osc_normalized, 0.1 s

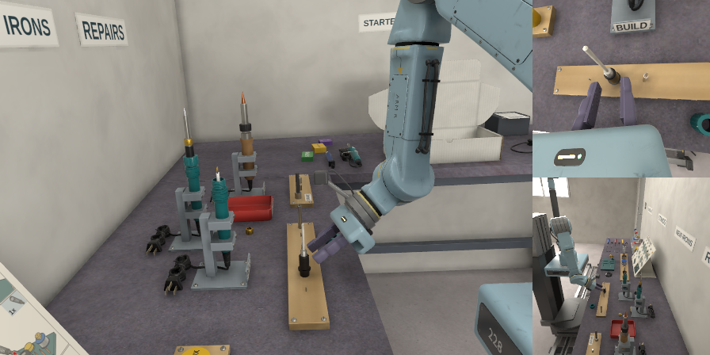R 374 -298 58, 81 14 -57, 18 -98 1, 29. Base. Camera 411 347 404, 6 -95 -31, -100 -4 -7

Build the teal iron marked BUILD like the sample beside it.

[0.042, 0.015, -0.033, 0.000, 0.000, 0.000, 0.18, 0.000, 0.000, 0.000]
